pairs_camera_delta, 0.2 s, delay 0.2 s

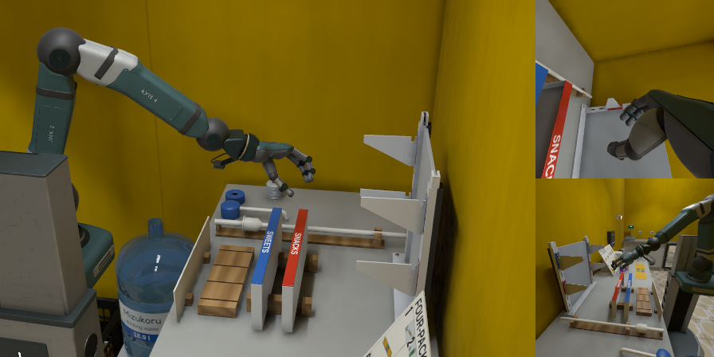R 71 13 1540, 58 81 5, 71 -53 46, 44, tips 15 17 124, 21 76 125, 4 76 125. Base. Camera 965, 0 -89 -45

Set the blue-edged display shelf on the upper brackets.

position x=-46 y=+58 z=-4 rotation rx=+16.9 ry=+7.3 rz=+21.2 thumb thumb_x=+0 thumb_y=-1 thumb_z=+0 index index_x=+0 index_y=+0 index_z=+0 middle middle_x=+0 middle_y=+0 middle_z=+0 | base forward=+0 left=+0 turn_left=+0.0
